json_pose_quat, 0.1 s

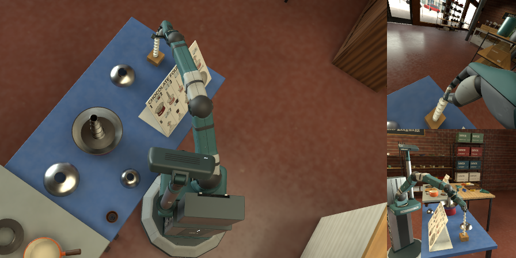R 748 273 284, 6 39 -92, 99 -14 1, 0, tips 15 37 124, 16 59 125, 7 44 67. Base. Camera -314 287 2131, 30 -11 -95, 5 -99 13
{"arm": {"position": [0.748, 0.273, 0.284], "rotation": [0.129, -0.740, -0.643, -0.153], "gripper": 0.000, "thumb": [0.015, 0.037, 0.124], "index": [0.016, 0.059, 0.125], "middle": [0.007, 0.044, 0.067]}, "base": [0.000, 0.000, 0.000]}

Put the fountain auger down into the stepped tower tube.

{"arm": {"position": [0.734, 0.280, 0.315], "rotation": [0.124, -0.730, -0.654, -0.158], "thumb": [0.016, 0.043, 0.122], "index": [0.017, 0.053, 0.123], "middle": [0.007, 0.044, 0.064]}}
